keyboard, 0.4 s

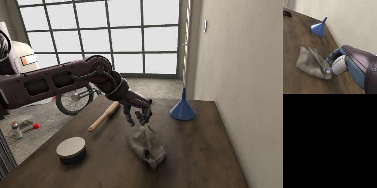R -23 267 410, 0 100 0, 94 0 33, 16, tips 12 24 104, 20 52 106, 5 53 106, -8 33 56, -18 33 50. Camera 381, -2 40 92, 100 4 0

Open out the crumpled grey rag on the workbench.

> d2 f19 w23 q16 x16 thumb 1 14 -5 index -1 -8 -3 middle -1 -8 -4 ring 0 1 -2 little 0 0 -2
